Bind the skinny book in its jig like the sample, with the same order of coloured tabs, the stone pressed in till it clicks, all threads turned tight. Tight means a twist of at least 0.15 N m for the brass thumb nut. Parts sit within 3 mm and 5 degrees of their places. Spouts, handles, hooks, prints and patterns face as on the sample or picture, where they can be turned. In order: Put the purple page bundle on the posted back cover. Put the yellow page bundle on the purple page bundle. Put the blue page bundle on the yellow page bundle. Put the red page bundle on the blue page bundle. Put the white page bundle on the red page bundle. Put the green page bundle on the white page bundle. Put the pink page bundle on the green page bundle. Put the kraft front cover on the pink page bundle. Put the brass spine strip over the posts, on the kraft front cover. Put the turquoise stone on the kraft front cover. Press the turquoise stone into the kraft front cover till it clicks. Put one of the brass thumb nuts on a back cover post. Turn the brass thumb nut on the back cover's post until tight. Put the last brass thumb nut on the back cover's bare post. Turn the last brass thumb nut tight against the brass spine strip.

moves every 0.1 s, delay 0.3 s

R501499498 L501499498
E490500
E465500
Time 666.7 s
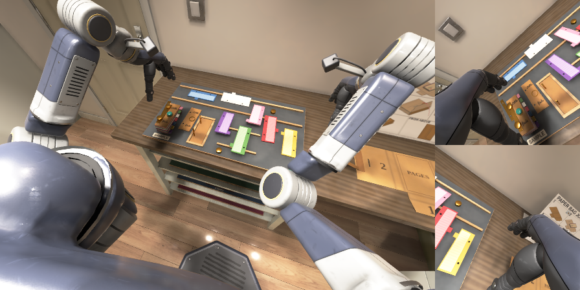C554 R585589345500600500541500591096t515488623i521606624m504606625r487607622l472604602e539593285 L457583366500600500459500409096t515512623i521394624m504394625r487393622l472396602e400581305 E524554

R500500499 E436500
L500499499 E416501
E418501
E441501
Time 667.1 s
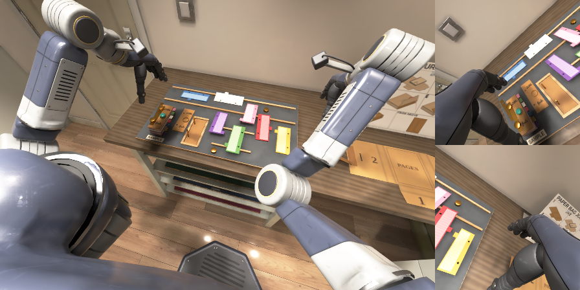C554 R572589354500600500530500595096t515488623i521606624m504606625r487607622l472604602e532593289 L442583360500600500470500405096t515512623i521394624m504394625r487393622l472396602e392581293 E517554

hold
hold
hold
hold
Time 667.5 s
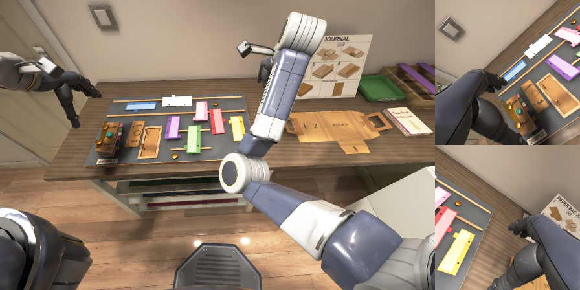C554 R534589370500600500502500600096t515488623i521606624m504606625r487607622l472604602e514593296 L407583338500600500498500400096t515512623i521394624m504394625r487393622l472396602e379581259 E501554

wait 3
R502498499
R503496501502499500500
R504492504503497500500e507500505
R505488506504496499500e511499508
R507484508506495499500e514499510
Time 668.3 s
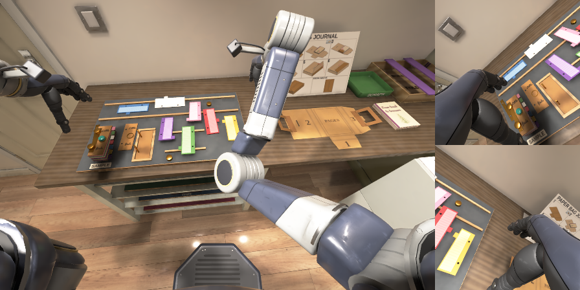C554 R532589370500600500500500600096t515488623i521606624m504606625r487607622l472604602e514593296 L406583337500600500500500400096t515512623i521394624m504394625r487393622l472396602e378581258 E500554

R509479510508493499500e518498513
R511476511509491497500e523497515
R512474511509490496500e527497515
R514473510510489495500e532497516
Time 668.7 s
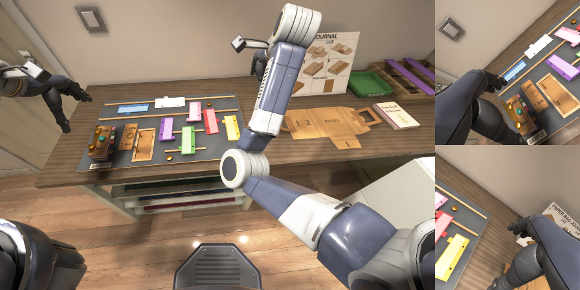C554 R533584373501600506495494600096t515488623i521606624m504606625r487607622l472604602e518593299 L406583337500600500500500400096t515512623i521394624m504394625r487393622l472396602e378581258 E500554

R515473509510487494500e536497515
R516474508510486492500e540496514
R517476506509486490500e544495512
R518481503507485489500e548495509
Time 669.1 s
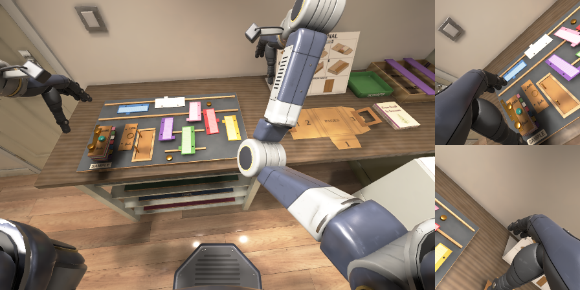C554 R539572380506597522476480595096t515488623i521606624m504606625r487607622l472604602e533591307 L406583337500600500500500400096t515512623i521394624m504394625r487393622l472396602e378581258 E500554

R519486501506484488500e551494506
R520491498504483488500e553494502
R522498495502483488500e555494497
R524505493499483487500e556493492
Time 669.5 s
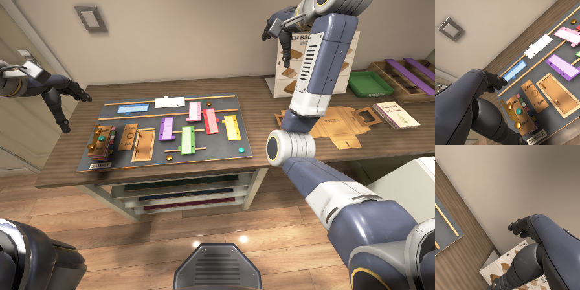C554 R545563383514593534456475586096t515488623i521606624m504606625r487607622l472604602e548589311 L406583337500600500500500400096t515512623i521394624m504394625r487393622l472396602e378581258 E500554

R526512490496484488500e555492487
R528518486494485490500e554492482
R530524482492485492500e553493477
R532528479490486494500e550492473
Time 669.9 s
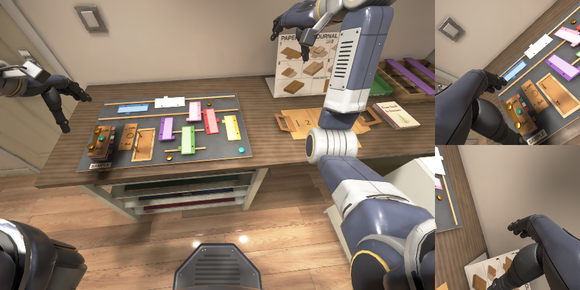C554 R555562382523588542431484571096t515488623i521606624m504606625r487607622l472604602e572587310 L406583337500600500500500400096t515512623i521394624m504394625r487393622l472396602e378581258 E500554

R533530476488488496500e546491470
R533530472488489498500e542491467
R533530469487490501500e538491465
R532529467487492503500e533491465
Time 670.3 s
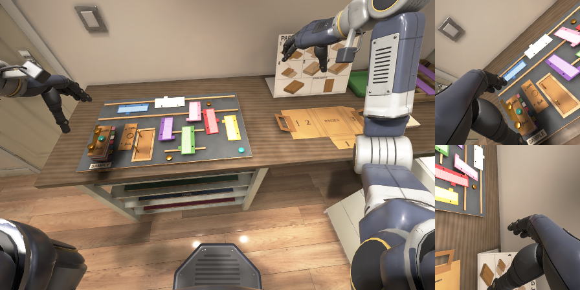C554 R567572375526589537416502555096t515488623i521606624m504606625r487607622l472604602e595583300 L406583337500600500500500400096t515512623i521394624m504394625r487393622l472396602e378581257 E500554

R529527466488494505500e528492465
R526524466489496506500e523493466
R524521467490497507500e520492466
R521518469491498508500e516492470
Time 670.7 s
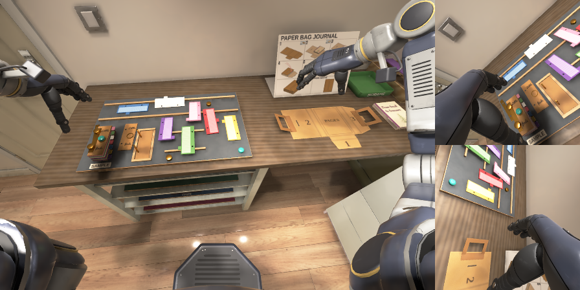C554 R581585362522595523409512540096t515488623i521606624m504606625r487607622l472604602e611580285 L406583337500600500500500400096t515512623i521394624m504394625r487393622l472396602e378581258 E500554

R518515472492499508500e512494474
R515513475493500507500e509495477
R512510479495500506500e507495481
R509506484496501505500e505496485
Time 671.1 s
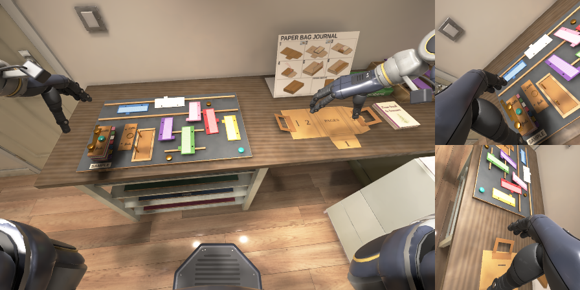C554 R592596346510599508406507534096t515488623i521606624m504606625r487607622l472604602e622576267 L406583337500600500500500400096t515512623i521394624m504394625r487393622l472396602e378581258 E500554

R506504488497501504500e503498491
R503502492e502498494
hold
hold
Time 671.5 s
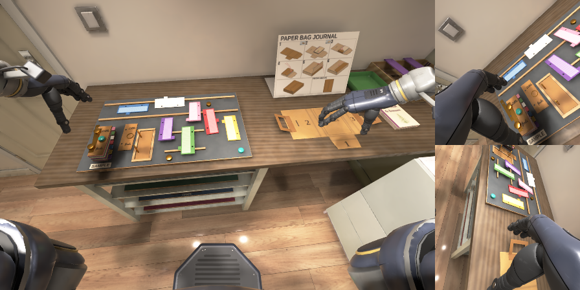C554 R597600338502600501406502534096t515488623i521606624m504606625r487607622l472604602e624575260 L406583337500600500500500400096t515512623i521394624m504394625r487393622l472396602e378581258 E500554

hold
R500500499
hold
R500500498
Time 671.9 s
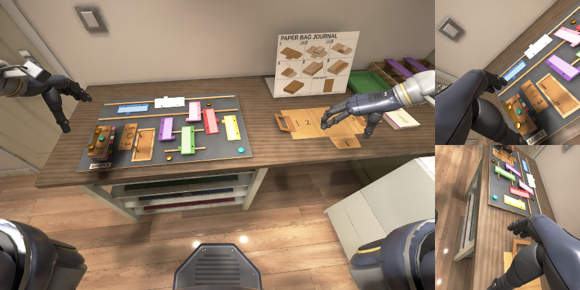C554 R597601336500600500406500534096t515488623i521606624m504606625r487607622l472604602e624574259 L406583337500600500500500400096t515512623i521394624m504394625r487393622l472396602e378581258 E500554

hold
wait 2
L503503499500507500500
L506507500500516500500
L511513502500527500500
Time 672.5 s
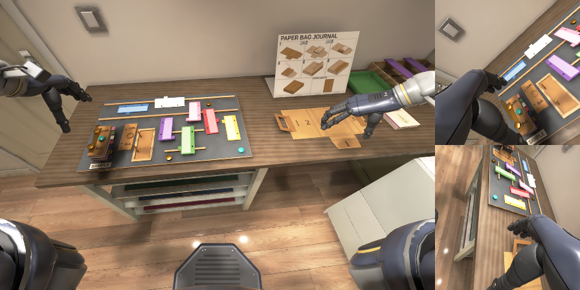C554 R597601336500600500406500534096t515488623i521606624m504606625r487607622l472604602e624575258 L406583337500600500500500400096t515512623i521394624m504394625r487393622l472396602e378581258 E500554

L514517503500535500500
L516519503500539500500e506510509
L516519503501541500500e506506513
L516519503501542500500e507504518
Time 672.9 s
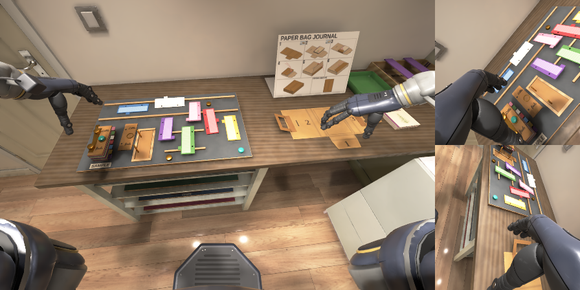C554 R597601336500600500406500534096t515488623i521606624m504606625r487607622l472604602e624575259 L409587338500600500470499405096t515512623i521394624m504394625r487393622l472396602e379585258 E500554

L516519503500542500500e508501523
L516519503500541500500e509499526
L515518503500538500500e509496527
L512514502500530500500e504490519
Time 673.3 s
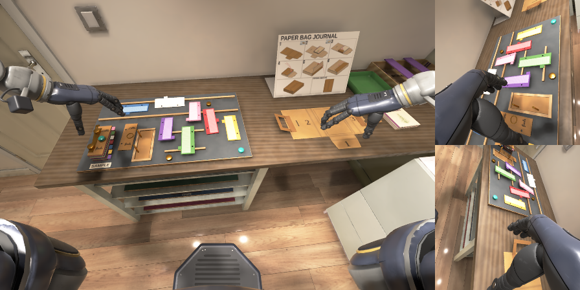C554 R597601336500600500406500534096t515488623i521606624m504606625r487607622l472604602e624575258 L416596340500600500420500440096t515512623i521394624m504394625r487393622l472396602e382588264 E500554

L508509501501520500500e500487512
L503504499501510500500e499491506
hold
hold
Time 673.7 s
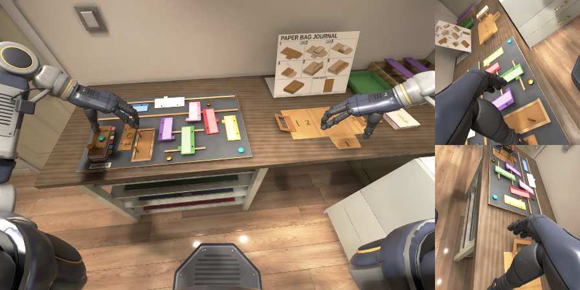C554 R597601336500600500406500534096t515488623i521606624m504606625r487607622l472604602e624575258 L422603341500600500401500486096t515512623i521394624m504394625r487393622l472396602e385586273 E500554

L499499499500500500500
hold
hold
B505505501
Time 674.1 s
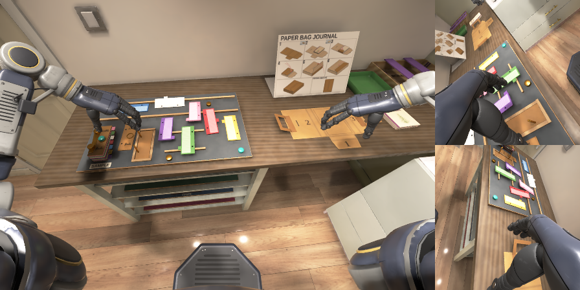C554 R597601336500600500406500534096t515488623i521606624m504606625r487607622l472604602e624575258 L423603341500600500400500491096t515512623i521394624m504394625r487393622l472396602e384584275 E500554

B513513504
L498501501 B522522507
B530530509
B536537511
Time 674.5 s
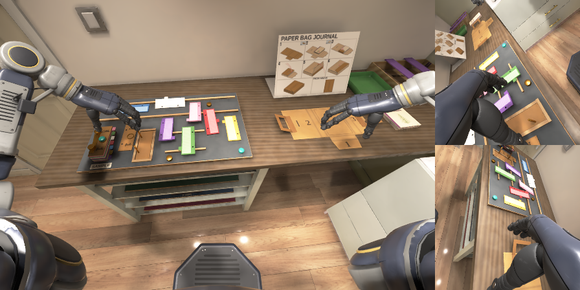C554 R597601337500600500406500534096t515488623i521606624m504606625r487607622l472604602e623575260 L422603342499600500400499492096t515512623i521394624m504394625r487393622l472396602e383584277 E500554

B541542512
B544545513
B544546514
B542544514
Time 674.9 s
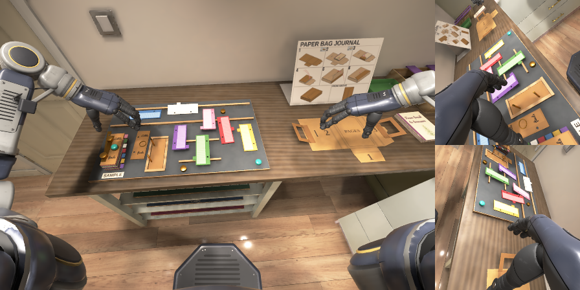C554 R597601336500600500406500534096t515488623i521606624m504606625r487607622l472604602e626575256 L422603342500600500400500492096t515512623i521394624m504394625r487393622l472396602e387584273 E500554

B540541512
B535536510
B529529509
B521521507
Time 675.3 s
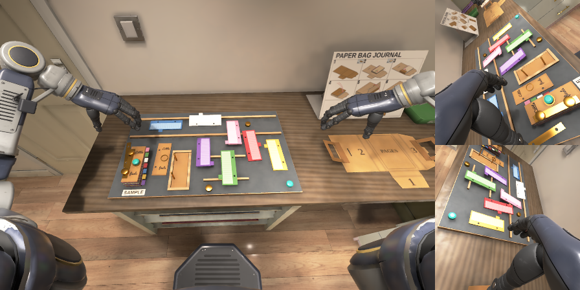C554 R598601336501600500406501534096t515488623i521606624m504606625r487607622l472604602e627575255 L423604341500600500400500492096t515512623i521394624m504394625r487393622l472396602e387584273 E500554

B512512504
hold
hold
hold
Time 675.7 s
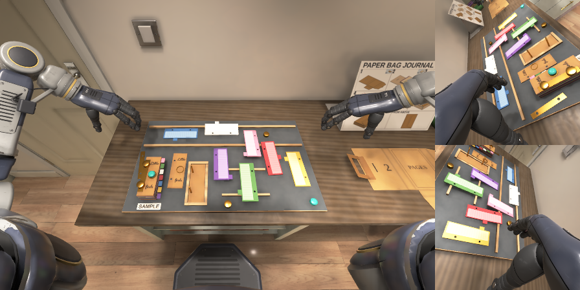C554 R598601335501600500406501534096t515488623i521606624m504606625r487607622l472604602e626575256 L423604341500600500400500492096t515512623i521394624m504394625r487393622l472396602e386584273 E500554

hold
hold
hold
hold
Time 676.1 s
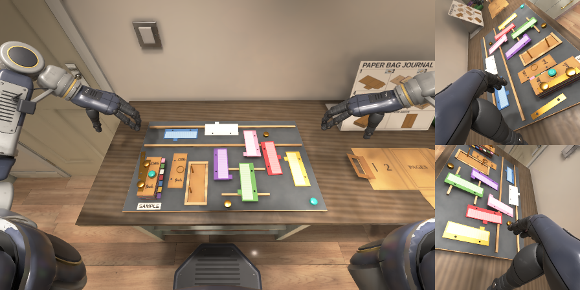C554 R597601336500600500406500534096t515488623i521606624m504606625r487607622l472604602e624575259 L422603341500600500400500492096t515512623i521394624m504394625r487393622l472396602e384584275 E500554

hold
hold
hold
hold
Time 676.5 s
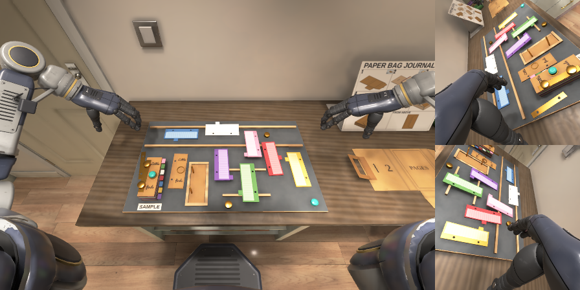C554 R597601336500600500406500534096t515488623i521606624m504606625r487607622l472604602e625575258 L423603341500600500400500492096t515512623i521394624m504394625r487393622l472396602e385584275 E500554

Ri501500500r500495501
Rm501500500r500472499l501485506
Ri502500500m502500500r501440477l505454502
Rr502442452l507437477
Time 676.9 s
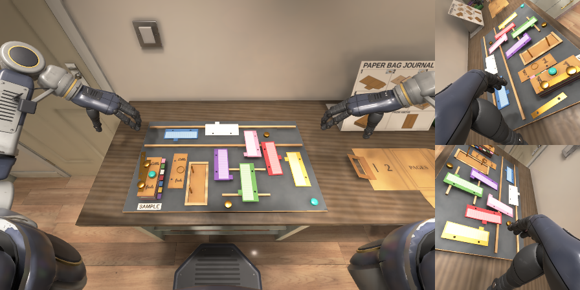C554 R597601336500600500406500534096t515488623i521606624m504606625r487607622l472604602e624575258 L423603341500600500400500492096t515512623i521394624m504394625r487393622l472396602e384584275 E500554

Rr505467448l506454454
Rr502492472l504483460
Rl501500478
Rr500500498
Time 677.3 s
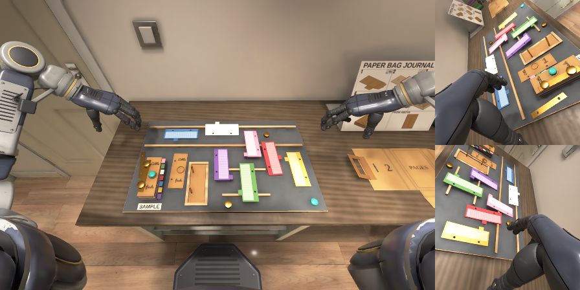C554 R597601336500600500406500534096t515488623i523605624m506606625r490542587l477545593e624575258 L423603341500600500400500492096t515512623i521394624m504394625r487393622l472396602e384584275 E500554

R497500499t500506501i500490501m500493500r500501496
R489502499500499500500t500512501i500485501m500488500l500500499
R478505498499497500500t500512501i501487500m500488500
R465508498499496500500t500513500i501491500m500488500
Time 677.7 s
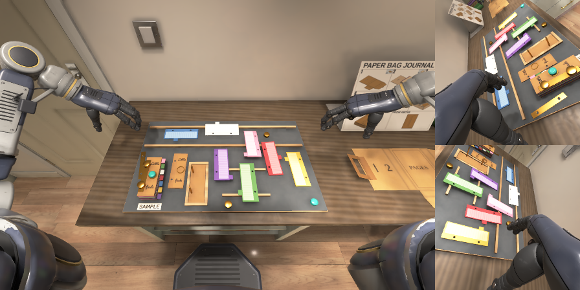C554 R597601336500600500406500534096t515489623i523603625m506605625r490540568l479539560e624575258 L423603341500600500400500492096t515512623i521394624m504394625r487393622l472396602e384584275 E500554

R455511498499495500500t500505500m500495500e495507512
R448512497498494500500t500506500i500497500m500495500e494506515
R444513497498494500500t500504500m500499500r500500499e492507519
R443514497498494501500t500513500i499494500m500494500r500500498l500500498e490508522
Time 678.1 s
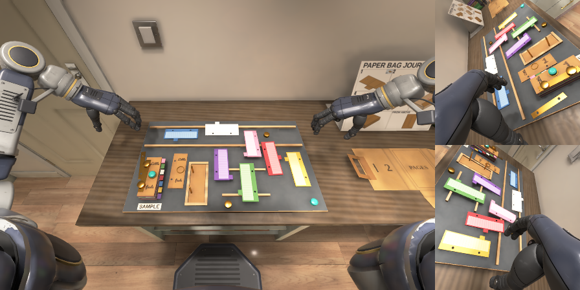C554 R583605336501600498404501529070t515504624i524588625m506590625r490540567l479539560e623578261 L423603341500600500400500492096t515512623i521394624m504394625r487393622l472396602e384584275 E500554

R444514497498494501500t500503500i500498500m500498500r500500499l500500499e488508525
R444513497498493501500t500498500i500501500e486507528
R444513498499493501500r500500501l500500501e483506530
R444513498499494501500e480506531
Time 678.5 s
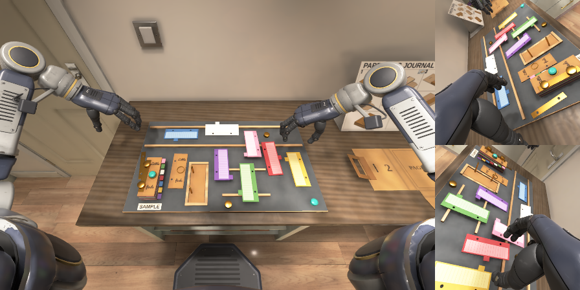C554 R562610335501600495402502521058t515512624i524584625m506586625r490540565l478539559e620580268 L423603341500600500400500492096t515512623i521394624m504394625r487393622l472396602e385584275 E500554

R444513497498494501500e477506532
R444514497498494501500e474506532
R445514498499494501500e471505532
R446515498499494501500e469505530
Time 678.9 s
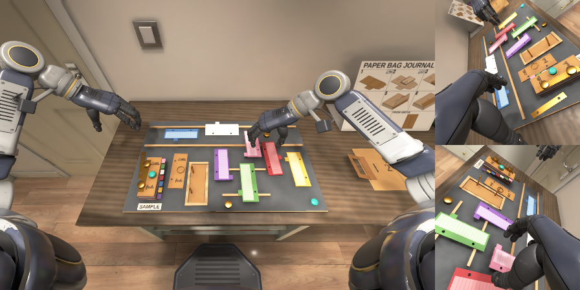C554 R537616334501600492401501511064t515508624i524586625m506586625r490540566l478539560e613582280 L423603341500600500400500492096t515512623i521394624m504394625r487393622l472396602e385584275 E500554

R452518497499495501500e469507525
R464526497499496501500e475511515
R478529498500497501500e482513507
R490525499e490512501
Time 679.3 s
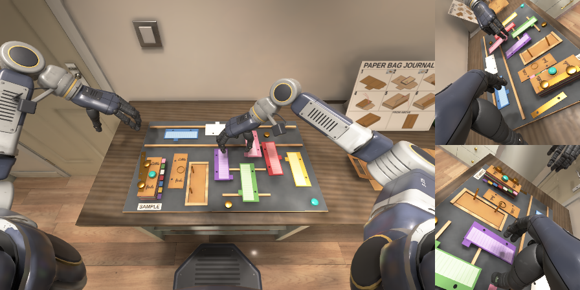C554 R513623334501599490400501502064t515508624i524586625m506586625r490540566l478539560e601585294 L423603341500600500400500492096t515512623i521394624m504394625r487393622l472396602e385584275 E500554

R498517499
R501508499
R502502499
hold
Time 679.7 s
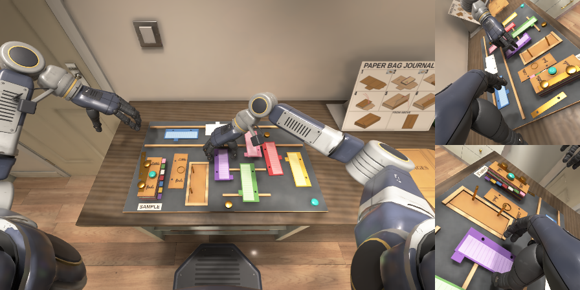C554 R504635333500599489400500498064t515508624i524586625m506586625r490540566l478539560e593590298 L423603341500600500400500492096t515512623i521394624m504394625r487393622l472396602e385584275 E500554

hold
hold
hold
R501498499
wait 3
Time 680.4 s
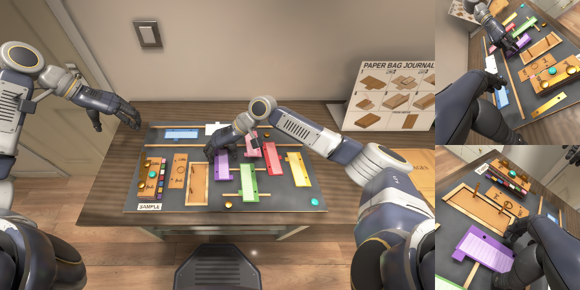C554 R505636333500599489400500498064t515508624i524586625m506586625r490540566l478539560e593591298 L423603341500600500400500492096t515512623i521394624m504394625r487393622l472396602e385584275 E500554

R501506499
R500512498
R500513497
R500511498500500500500
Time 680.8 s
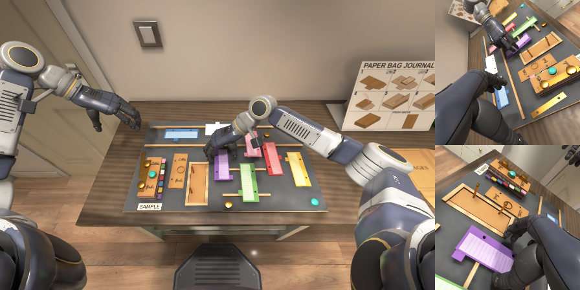C554 R505636333500599489400500498064t515508624i524586625m506586625r490540566l478539560e593590298 L423603341500600500400500492096t515512623i521394624m504394625r487393622l472396602e385584275 E500554

R501507498
hold
hold
hold
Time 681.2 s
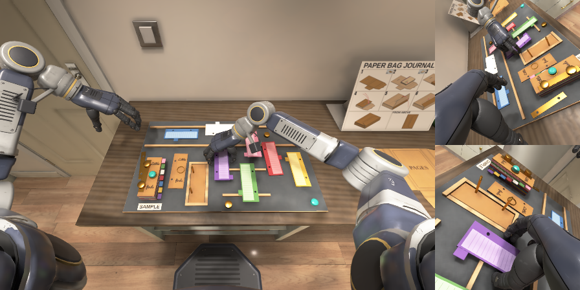C554 R504641333500599489400500498064t515508624i524586625m506586625r490540566l478539560e592594296 L423603341500600500400500492096t515512623i521394624m504394625r487393622l472396602e385584275 E500554

Rt500509500i500491500m501492500
Rt500512500i500488500m501488500
Rt500511500i500489500m500488500
Rt500503500i499500500m500500499r500500499l501500499
Rt501508499i499500500m500500499r500500497l501500497
hold
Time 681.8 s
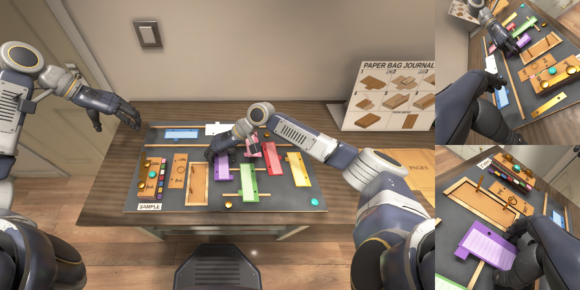C554 R505641333500599489400500498051t515514625i524579625m507580625r490540566l478539560e592594296 L423603341500600500400500492096t515512623i521394624m504394625r487393622l472396602e385584275 E500554

Rt501509499i500495499m500496499r500500497l501500497
Rt500507499i500494499r500500497l500500498
R501496499m500495499r500500497l500500498
R501491499r500500497l500500498
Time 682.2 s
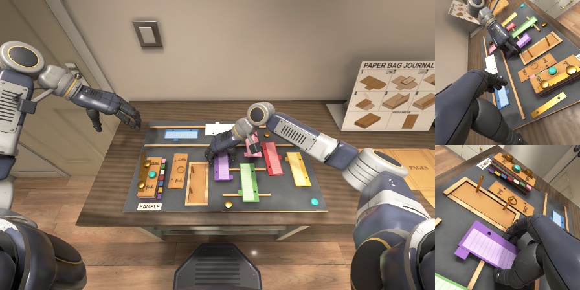C554 R505641333500599489400500498050t515515624i523580626m507580625r490540564l479539557e592594296 L423603341500600500400500492096t515512623i521394624m504394625r487393622l472396602e385584275 E500554

R501483499
R500476499t500509499r500501498l500501498e502487506
R498470498e502484508
R495466494e501484508
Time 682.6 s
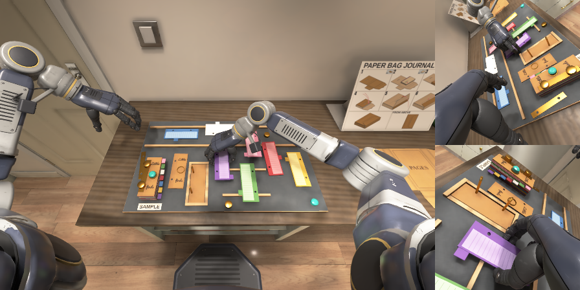C554 R505640333500599489400500498050t515514624i524579625m507579625r491540560l479539555e593593296 L423603341500600500400500492096t515512623i521394624m504394625r487393622l472396602e385584275 E500554

R485472485502501500500r499501498l500501499e498488508
R471486472505501500500e493494508
R463497464506500500500e487499509
R462501464506500501500e483499511
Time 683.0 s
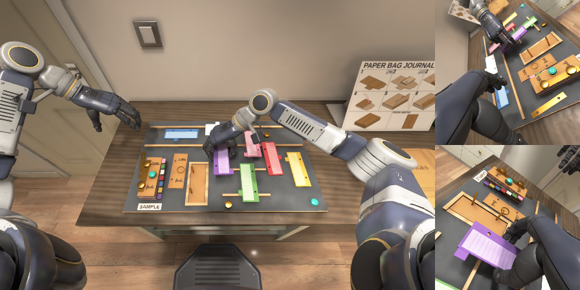C554 R503626331500599489400500499050t515515624i524579625m507579625r491541558l479540553e593586300 L423603341500600500400500492096t515512623i521394624m504394625r487393622l472396602e385584275 E500554

R469505471505501501500
R481509482
R492509491501500500500
R498504496
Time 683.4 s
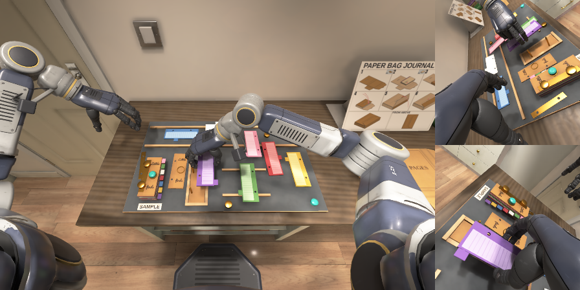C554 R489624319500600497400500499050t515515624i524579625m507579625r490541557l478541552e589585304 L423603341500600500400500492096t515512623i521394624m504394625r487393622l472396602e385584275 E500554

hold
hold
hold
R501503499t502509499m499497500r500501499
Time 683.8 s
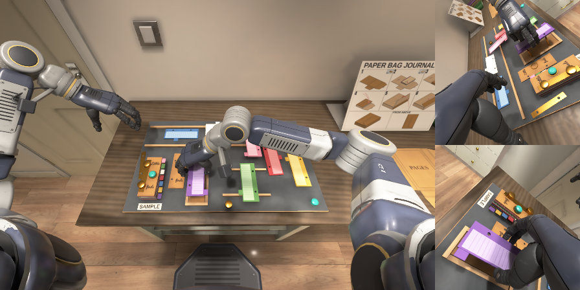C554 R483627314500600500400500500050t515515624i524579625m507579625r490541557l478541552e585586305 L423603341500600500400500492096t515512623i521394624m504394625r487393622l472396602e385584275 E500554

R501507499499501499500
R501506499
R501503499
R501502499
R501502499
